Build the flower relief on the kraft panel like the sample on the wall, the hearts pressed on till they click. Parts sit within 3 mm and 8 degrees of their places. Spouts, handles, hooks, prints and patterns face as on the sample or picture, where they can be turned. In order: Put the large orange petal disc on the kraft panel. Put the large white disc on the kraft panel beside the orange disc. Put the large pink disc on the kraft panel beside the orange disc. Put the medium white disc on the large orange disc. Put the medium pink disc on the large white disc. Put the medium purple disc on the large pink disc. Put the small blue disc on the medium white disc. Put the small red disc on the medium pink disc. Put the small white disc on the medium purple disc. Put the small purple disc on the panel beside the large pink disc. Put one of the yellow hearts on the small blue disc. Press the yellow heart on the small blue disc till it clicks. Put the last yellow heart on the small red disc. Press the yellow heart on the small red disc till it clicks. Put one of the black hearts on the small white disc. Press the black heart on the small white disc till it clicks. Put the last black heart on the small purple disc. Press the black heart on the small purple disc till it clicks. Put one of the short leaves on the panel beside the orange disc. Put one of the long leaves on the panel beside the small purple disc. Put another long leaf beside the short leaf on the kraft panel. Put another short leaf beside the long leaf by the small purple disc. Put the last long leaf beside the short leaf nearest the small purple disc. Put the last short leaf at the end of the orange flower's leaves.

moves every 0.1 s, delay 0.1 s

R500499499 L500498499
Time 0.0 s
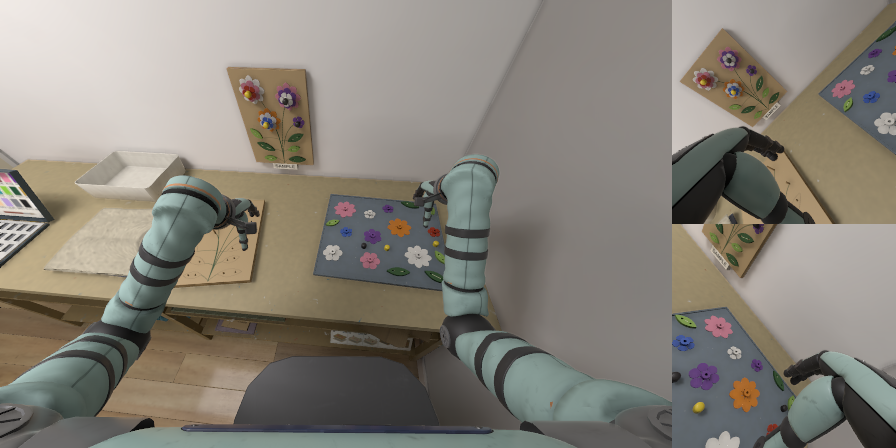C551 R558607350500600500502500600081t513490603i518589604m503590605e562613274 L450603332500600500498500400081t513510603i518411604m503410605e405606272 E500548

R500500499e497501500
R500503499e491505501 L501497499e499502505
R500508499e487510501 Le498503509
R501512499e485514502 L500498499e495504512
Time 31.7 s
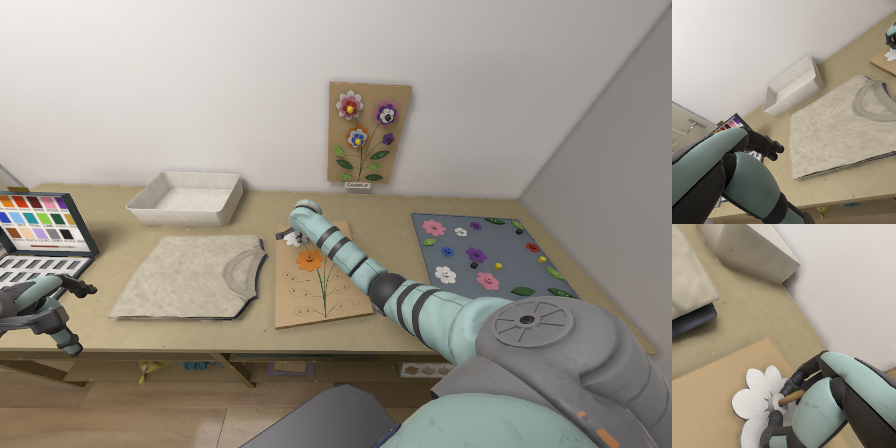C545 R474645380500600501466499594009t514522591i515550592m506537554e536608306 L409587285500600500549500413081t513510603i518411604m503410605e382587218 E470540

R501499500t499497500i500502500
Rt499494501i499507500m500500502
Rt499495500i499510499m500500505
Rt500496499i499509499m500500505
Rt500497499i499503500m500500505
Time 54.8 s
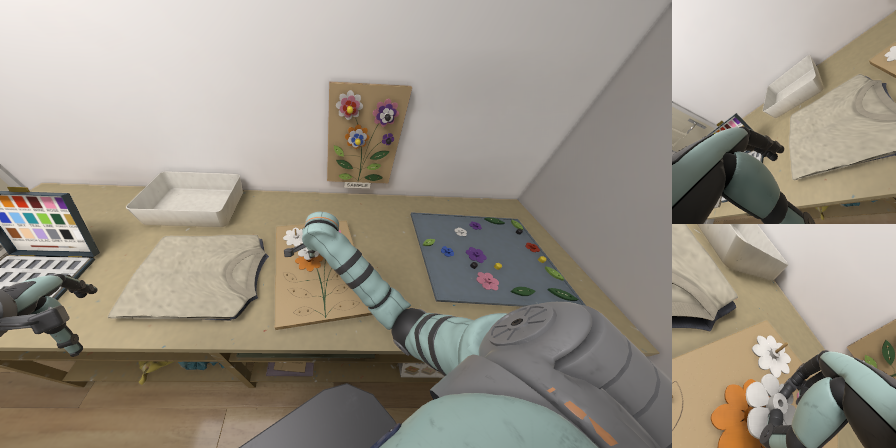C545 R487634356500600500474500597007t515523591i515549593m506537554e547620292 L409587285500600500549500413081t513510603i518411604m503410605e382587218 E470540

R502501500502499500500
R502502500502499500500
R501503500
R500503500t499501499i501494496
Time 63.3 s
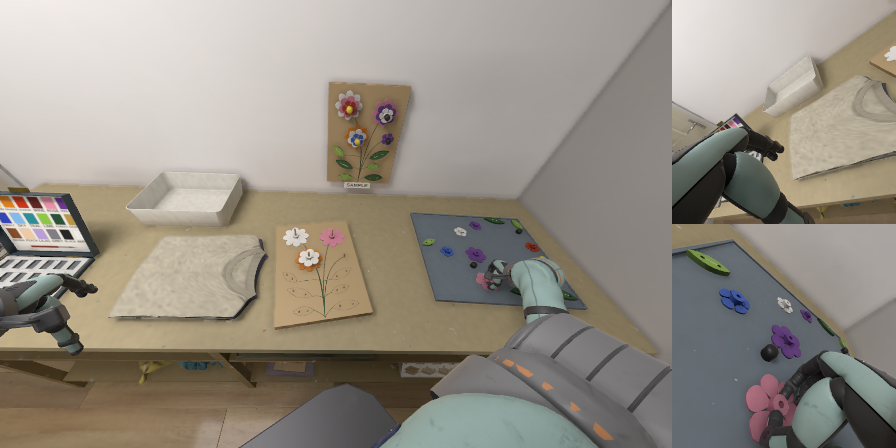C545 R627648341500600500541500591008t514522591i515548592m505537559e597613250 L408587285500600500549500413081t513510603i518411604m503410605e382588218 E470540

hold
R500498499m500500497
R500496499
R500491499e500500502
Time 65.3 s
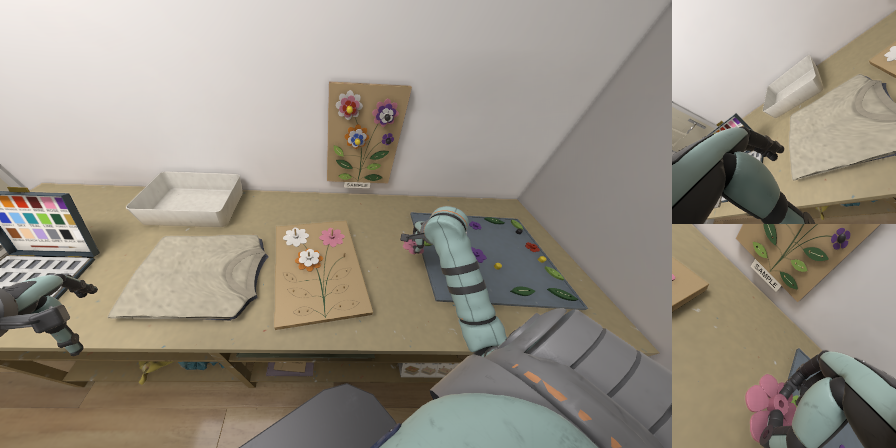C545 R564627358501600500518500598008t514522591i515548592m505537554e583619274 L408587285500600500549500413081t513510603i518411604m503410605e382587218 E470540

R450499509500495500500
R450499510500494500500t499502499i501494497m500501500
R450498510500494501500
R451498511501494501500
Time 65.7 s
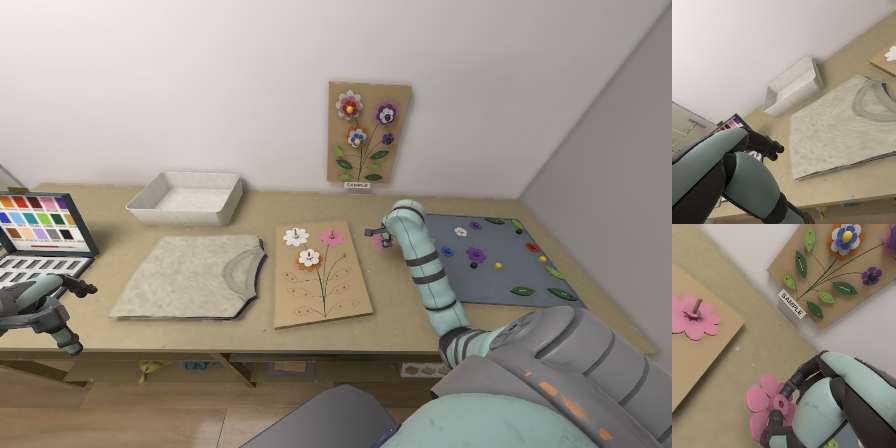C545 R541627363501600500510500599008t514522591i515548592m505537554e571621283 L409587285500600500549500413081t513510603i518411604m503410605e382587218 E470540

R450498511501494501500
R450498511500495501500
R451498511500495501500
R451498512500494500500e476490521
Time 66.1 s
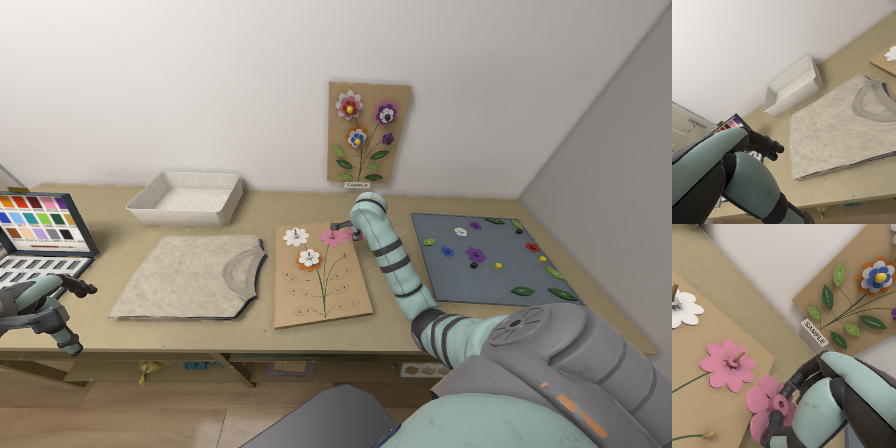C545 R519627369500600500502500600008t514522591i515548592m505538554e558619292 L409587285500600500549500413081t513510603i518411604m503410605e382587218 E470540

R451499512500494500500e476488521
R451499511501495501500e474486519
R451498511501495501500e473485519
R451498511500494501500e472482519
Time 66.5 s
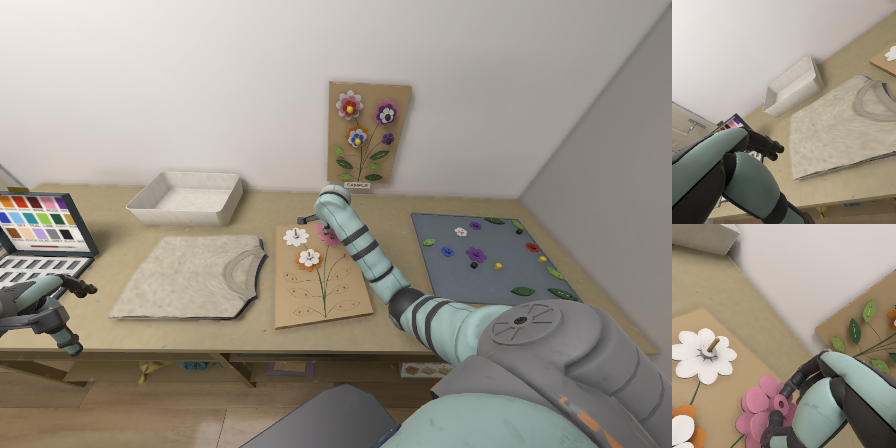C545 R496627374501600500494500600008t514522591i515548592m505538554e546614301 L409587285500600500549500413081t513510603i518411604m503410605e382587218 E470540

R452499511500494501500
R460503510501496501500
R471508507501497501500
R485512503
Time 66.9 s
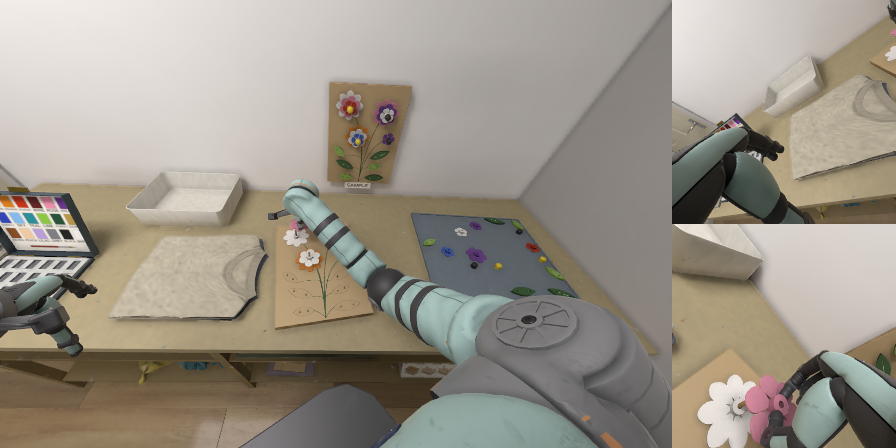C545 R477629379501600500486500599008t514522591i515548592m505538554e534606308 L409587285500600500549500413081t513510603i518411604m503410605e382587218 E470540

R497515501500499501500
R501509500
R502502499
hold
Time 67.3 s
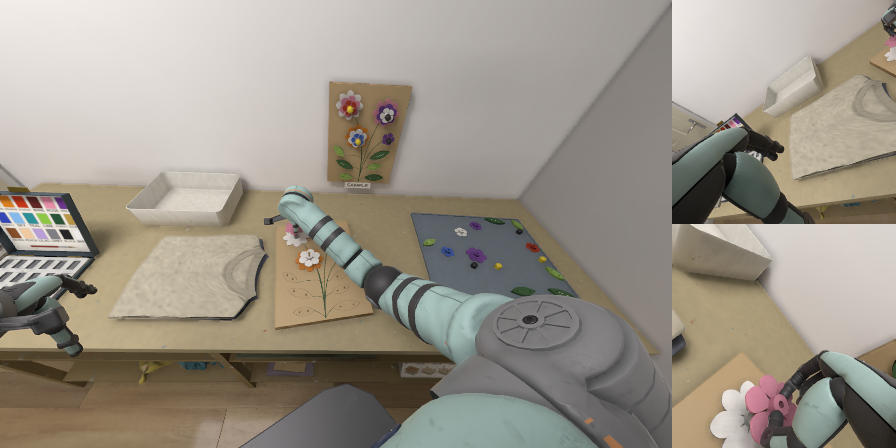C545 R474633380500600500485500599008t514522591i515548592m505538554e532605309 L409587285500600500549500413081t513510603i518411604m503410605e382587218 E470540

hold
R501500500500501500500
R502501500500502501500
R502501499500502501500
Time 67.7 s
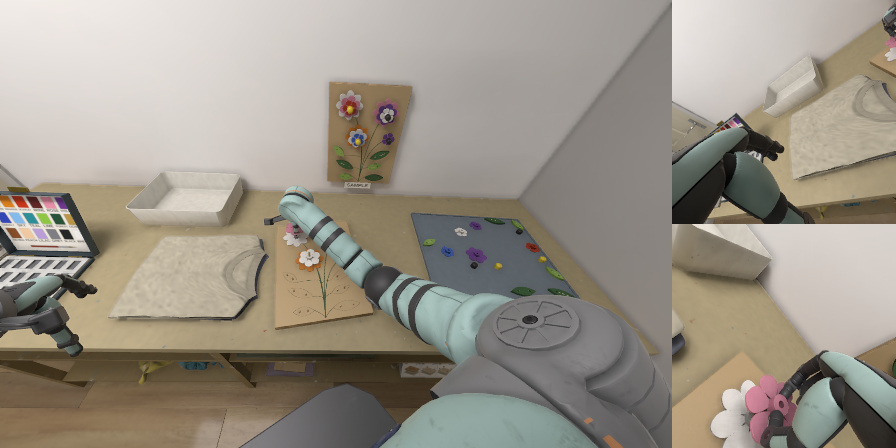C545 R474634380500600500486500599008t514522591i515548592m505538554e533605309 L409587285500600500549500413081t513510603i518411604m503410605e382587218 E470540

R501502499
R501503499
R501503499
hold
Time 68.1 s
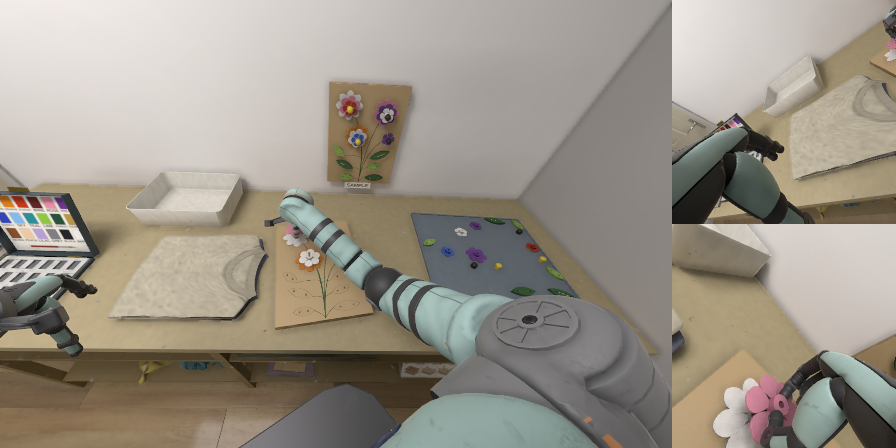C545 R474636380500600500487500599008t514522591i515548592m505538554e533606308 L409587285500600500549500413081t513510603i518411604m503410605e382587218 E470540

hold
hold
R501506499
R501513499500501500500
R501514500
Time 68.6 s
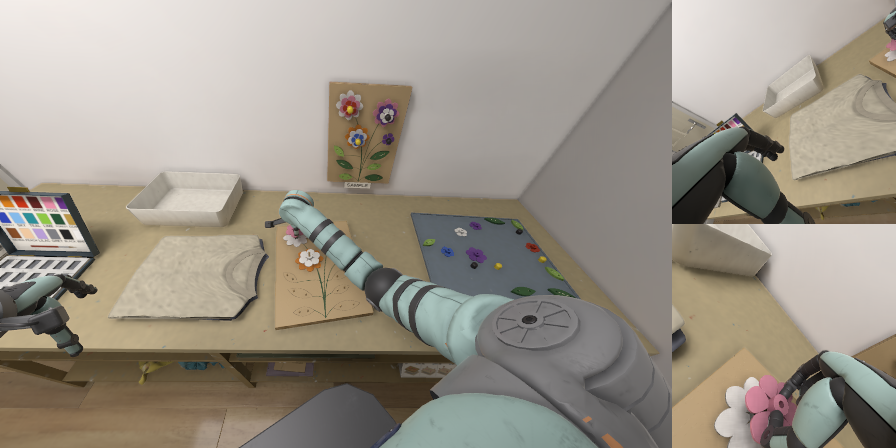C545 R474637380500600500487500599008t514522591i515548592m505538554e533606308 L409587285500600500549500413081t513510603i518411604m503410605e382587218 E470540

R501510500
R501505499
Rt500501499i501495497
Rt500501500i500498499
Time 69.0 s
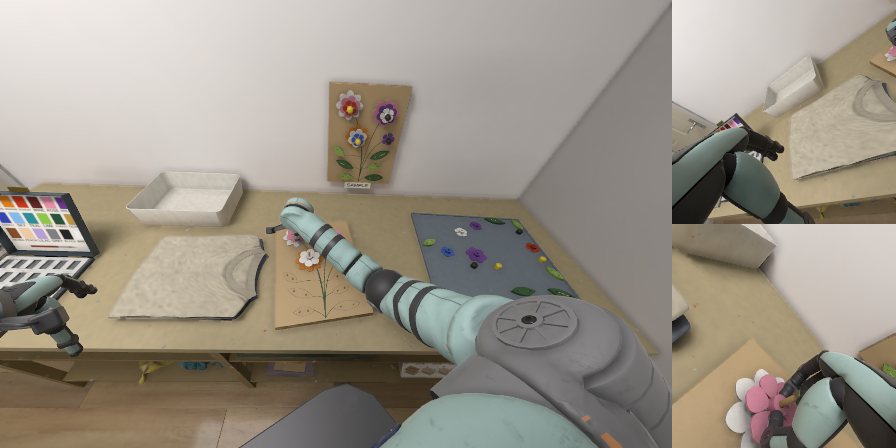C545 R474643380500600500488500599008t514522591i515548592m505538554e533607307 L409587285500600500549500413081t513510603i518411604m503410605e382587218 E470540

Rt500499500i500501500
hold
Rt500498500i500502500
Rt500497500i500503500
Rt499494501i499508500m500500501
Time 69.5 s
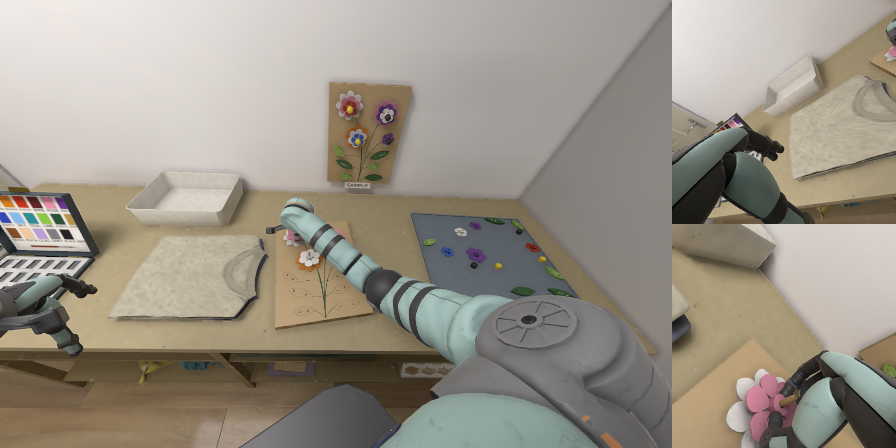C545 R474643380500600500488500599010t514521591i515549592m505538554e533607307 L409587285500600500549500413081t513510603i518411604m503410605e382587218 E470540

Rt499494501i498511500m500499504
Rt499495500i498510500m500500505
Rt500496499i499507499m500500505
R501497499t501501499i500502499m500500505
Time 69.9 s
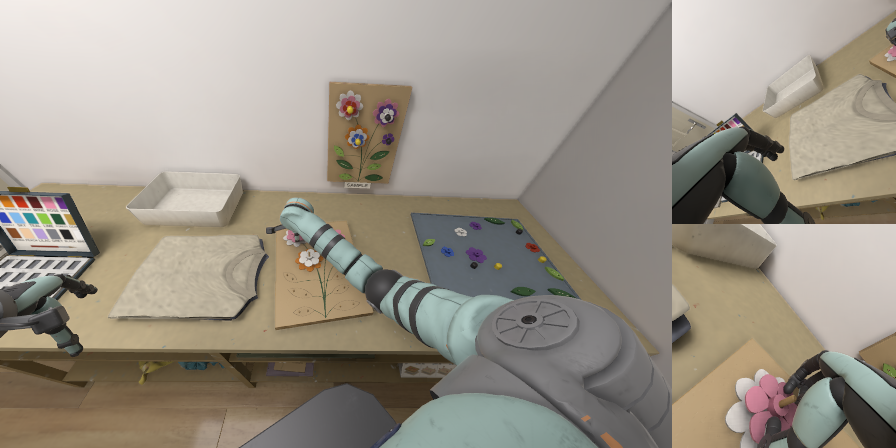C545 R474643380500600500488500599020t513516591i514559592m505537558e533607307 L409587285500600500549500413081t513510603i518411604m503410605e382587218 E470540

R501488499i500498500
R501478499t500505499i500495499m500499500
R506466499i501495499m500500497e500496505
R514460498500502500500t500500501i500500501m500500501e503497505
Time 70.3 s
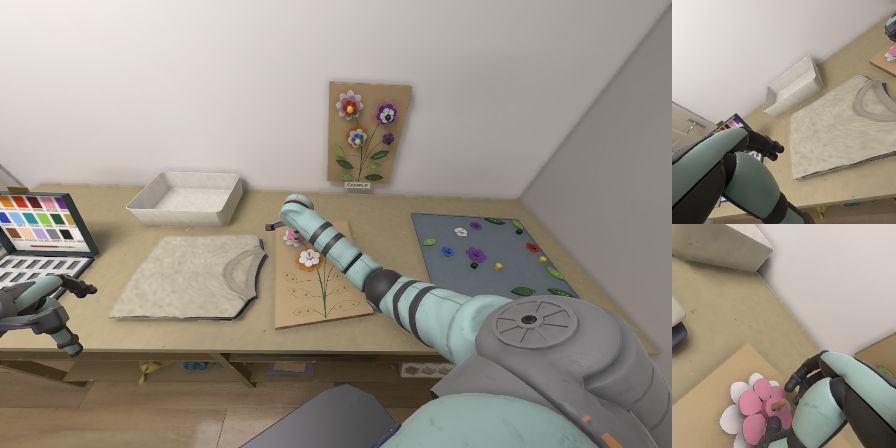C545 R475638380500600500488500599019t514517590i514559591m505537562e533606307 L409587285500600500549500413081t513510603i518411604m503410605e382587218 E470540

R531473497500505500500t500500501i499503501m500500502
R546489496500507500500m500500502
R553497495500508499500
R555499495500508499500
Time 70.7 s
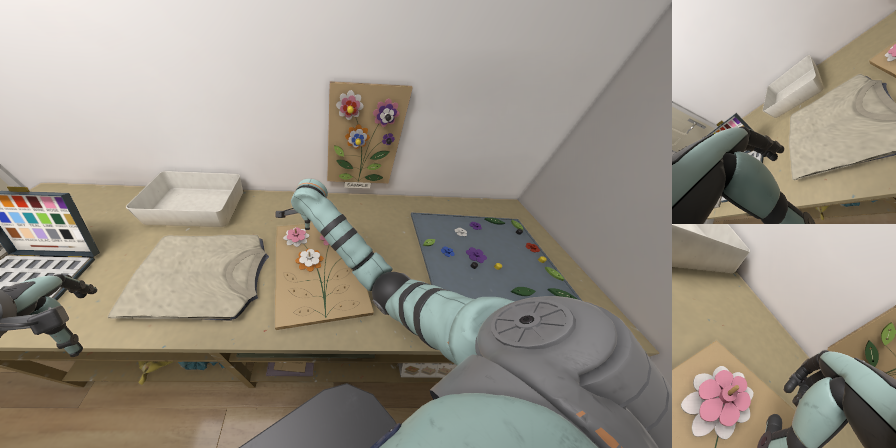C545 R487627379499600500494499600017t514518591i514560591m505536562e539609306 L409587285500600500549500413081t513510603i518411604m503410605e382587218 E470540

R555500495499509500500
R555500495499509500500
R555500495500508499500e529508489
R555500495500508499500e529506489
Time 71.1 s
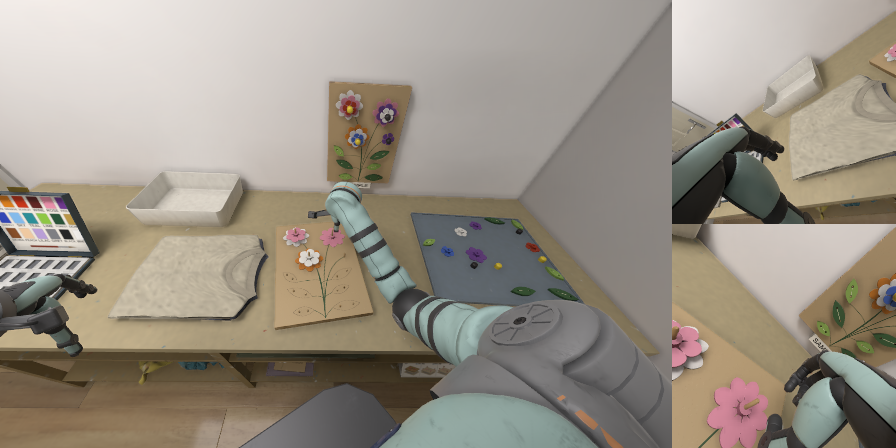C545 R510627377499600500507500600018t514518591i514561591m505537563e550615300 L409587285500600500549500413081t513510603i518411604m503410605e382587218 E470540

R555499495500509499500e526505489
R554499495500509499500e525503489
R553499495500508500500e525502489
R553499495500508500500e524500489
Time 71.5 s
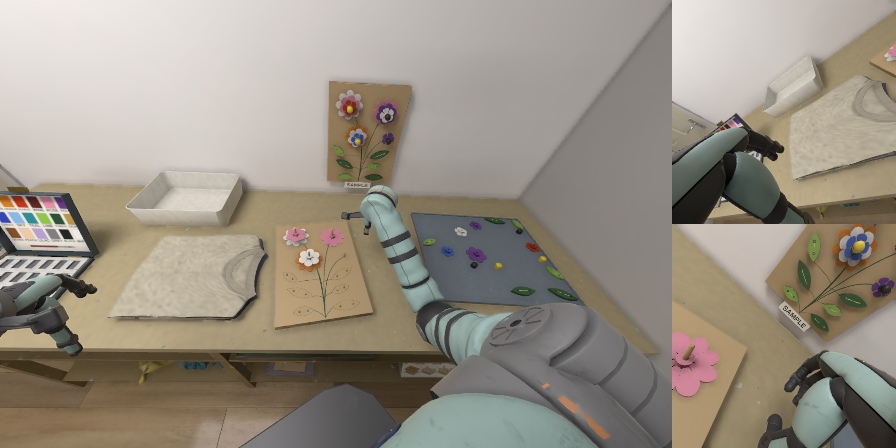C545 R535627375500600501520500598018t514518591i514561591m505537563e563617294 L409587285500600500549500413081t513510603i518411604m503410605e382587218 E470540

R553499495500508499500e524499489
R553499495500508499500e524498490
R553499495500508500500e524497490
R553498495500509500500e523496490
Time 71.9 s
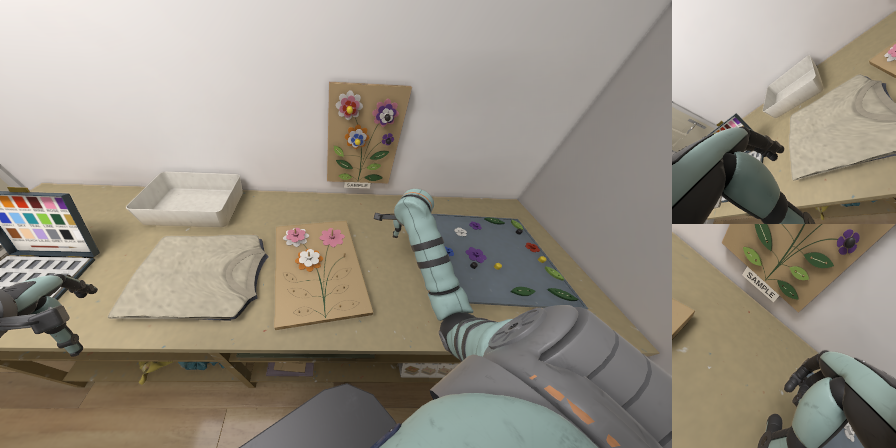C545 R558627373500600501531500595018t514518591i514561591m505537563e574618288 L409587285500600500549500413081t513510603i518411604m503410605e382587218 E470540

R553499495500509499500
R553500494500508499500
R553501494500508500500
R552502495500508499500
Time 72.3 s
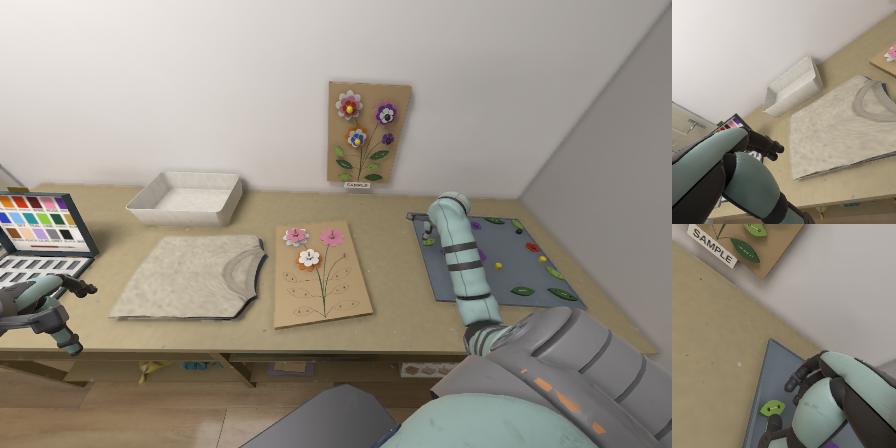C545 R582627370499600500543500590018t514518591i514561591m505537563e584616283 L408587285500600500549500413081t513510603i518411604m503410605e382587218 E470540

R552504495500508499500
R553505495500508499500
R552506495500508499500
R551507495500508500500
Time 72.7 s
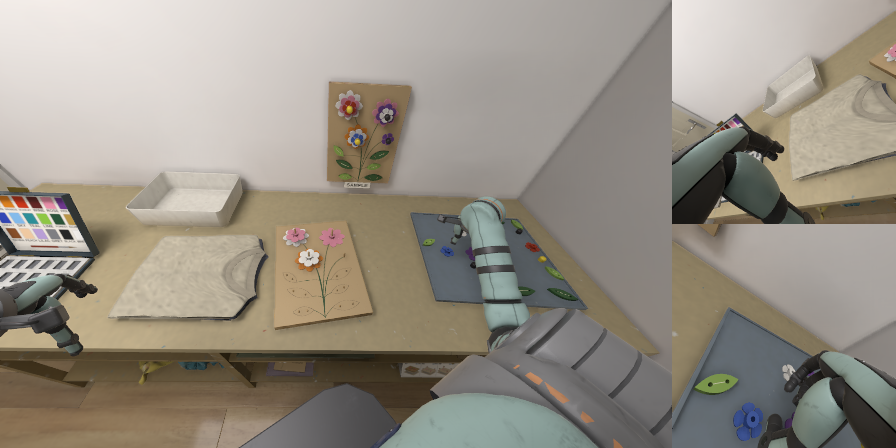C545 R605630368500600500554500584018t514518591i514561591m505537563e592612279 L408587285500600500549500413081t513510603i518411604m503410605e382587218 E470540

R549508495500508500500
R543509495501507499500
R527512496501504499500
R511514498500502499500
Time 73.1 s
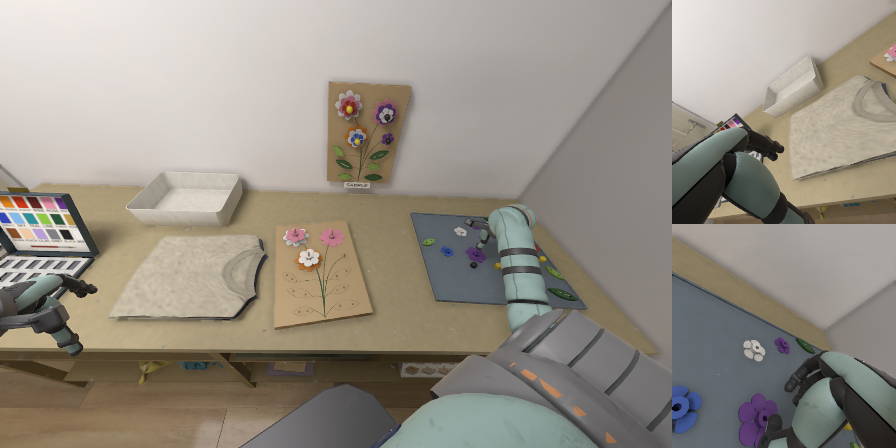C545 R627634366499600500563500577018t514518591i514561591m505537563e598608278 L408587285500600500549500413081t513510603i518411604m503410605e382588218 E470540

R502509499
hold
hold
R500498498
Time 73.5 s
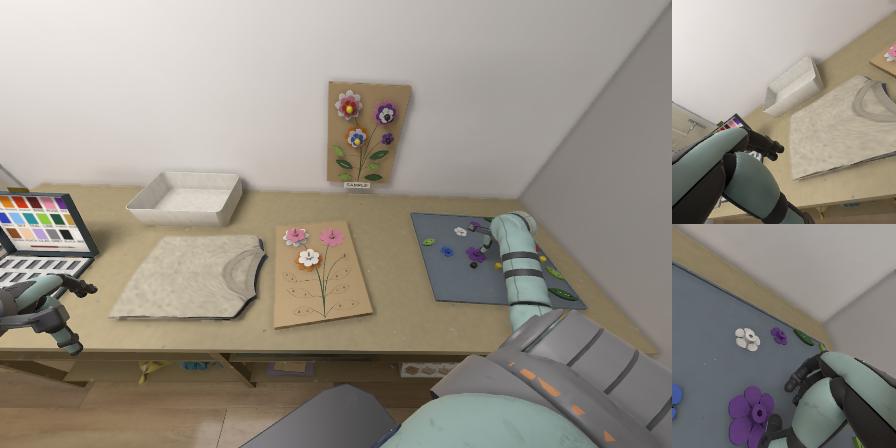C545 R630638366500600500565500576018t514518591i514561591m505537563e599608277 L408587285500600500549500413081t513510603i518411604m503410605e382588218 E470540

R500499498
R499505499
R499511499
R499515499
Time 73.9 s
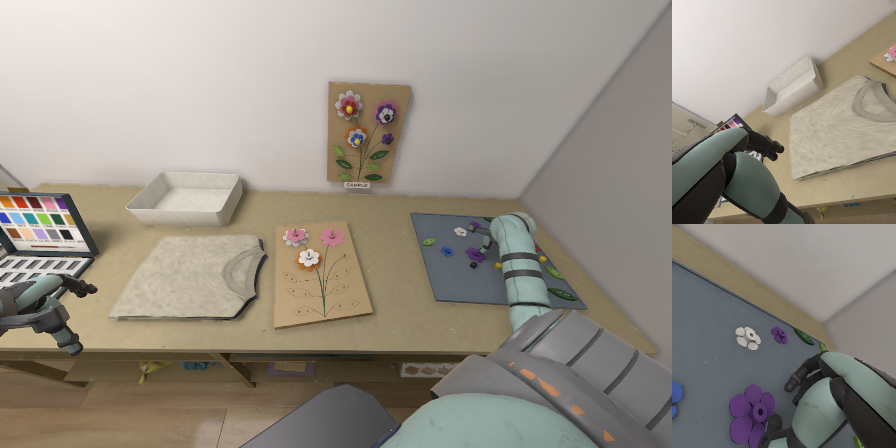C545 R630640366500600500565500576018t514518591i514561591m505537563e598608277 L408587285500600500549500413081t513510603i518411604m503410605e382587218 E470540

R500517498
R500513499
R500508499
R499503499
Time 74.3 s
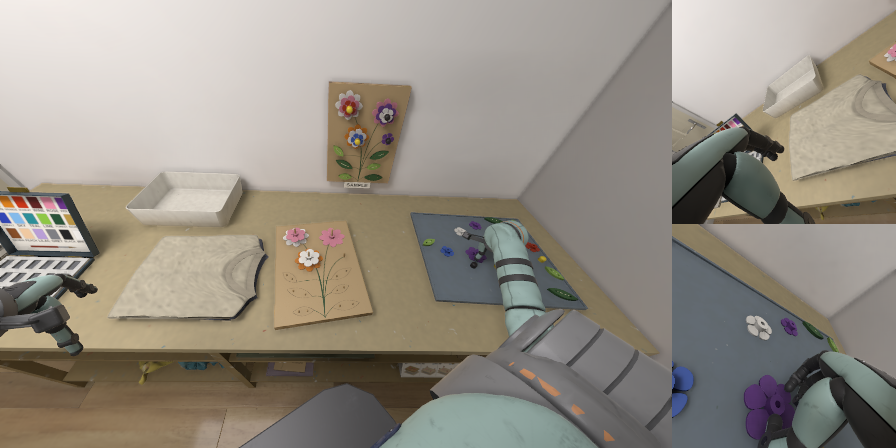C545 R630647366500600500565500576018t514518591i514561591m505537563e597610276 L408587285500600500549500413081t513510603i518411604m503410605e382587218 E470540

hold
hold
Rt500503500i500497501
Rt501505500i501495501
Ri501495500
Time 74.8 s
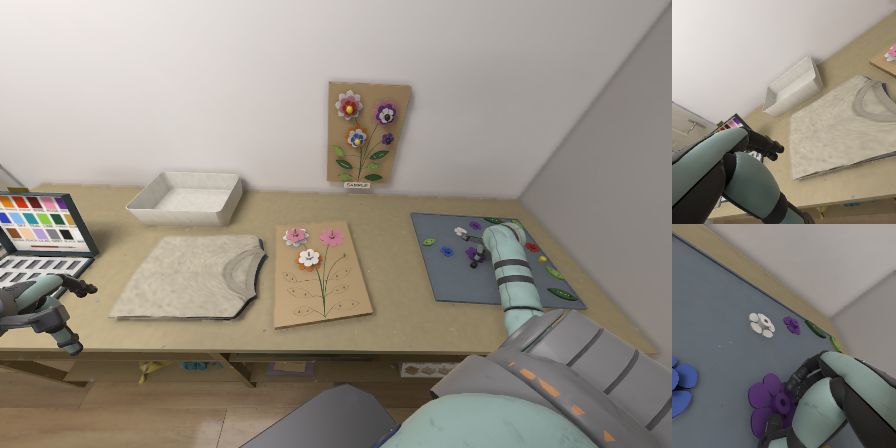C545 R630648366500600500565500576017t514519591i514560591m505537563e597610276 L408587285500600500549500413081t513510603i518411604m503410605e382587218 E470540

Ri501495500
Rt500497500i501495500
Ri500495500
Ri500495500
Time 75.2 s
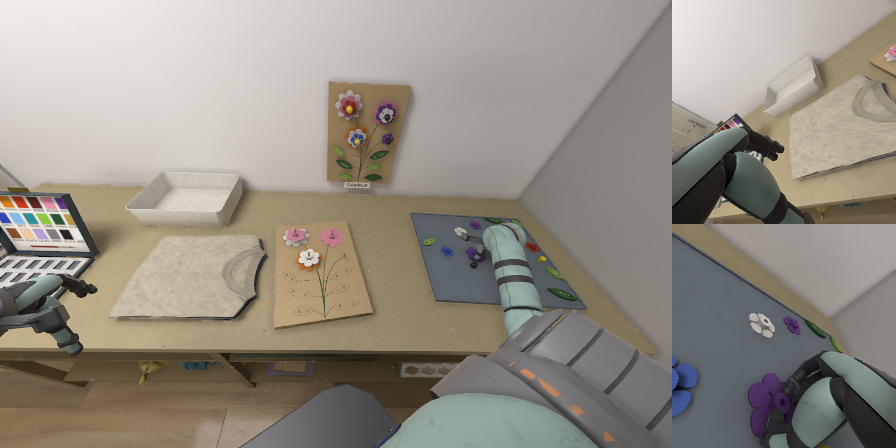C545 R630648366500600500565500576010t514522591i515553592m505537563e597610276 L408587285500600500549500413081t513510603i518411604m503410605e382587218 E470540

Ri500495500
Ri501495500
Ri501495500
Rt500502499i500499499
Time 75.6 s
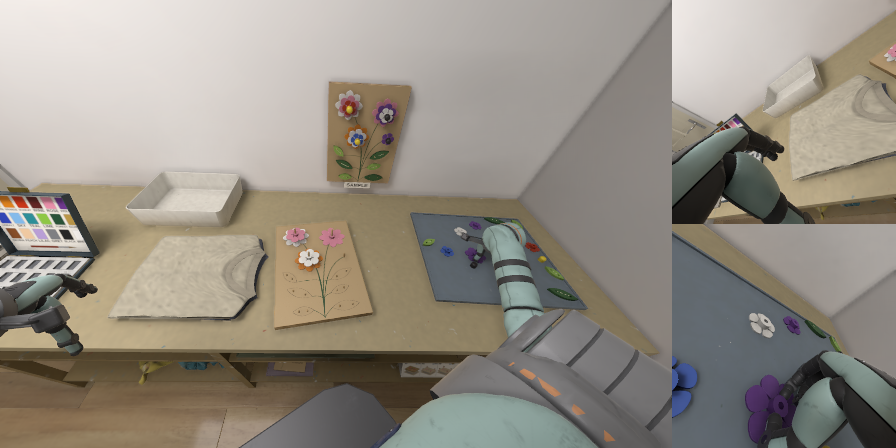C545 R630648366500600500565500576011t514519591i515548592m505537563e597610276 L408587285500600500549500413081t513510603i518411604m503410605e382587218 E470540

Rt500505498i500498498m500500498
Rm500500497
Rt500504499i500496498
Ri501496498m500500497
